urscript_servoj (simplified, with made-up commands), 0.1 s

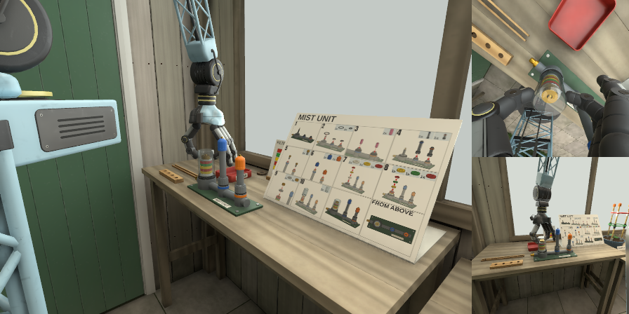R joints 19 34 5 124 -1 23 75, 567 -120 120, -2 5 -100, 1 -100 -5, 52, tips 0 -40 165, 30 95 176, 0 35 164, -30 95 176. Torso joints 544. Camera -216 -461 312, 93 28 -23, 28 -96 -1
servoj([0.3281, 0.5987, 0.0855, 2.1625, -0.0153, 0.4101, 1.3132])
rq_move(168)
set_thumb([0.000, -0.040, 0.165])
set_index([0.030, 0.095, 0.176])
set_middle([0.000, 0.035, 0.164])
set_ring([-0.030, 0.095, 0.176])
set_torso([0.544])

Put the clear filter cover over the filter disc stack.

servoj([0.3333, 0.6014, 0.0888, 2.1614, -0.0219, 0.4095, 1.2994])
rq_move(171)
set_thumb([0.000, -0.040, 0.166])
set_index([0.030, 0.094, 0.176])
set_middle([0.000, 0.035, 0.165])
set_ring([-0.030, 0.094, 0.176])
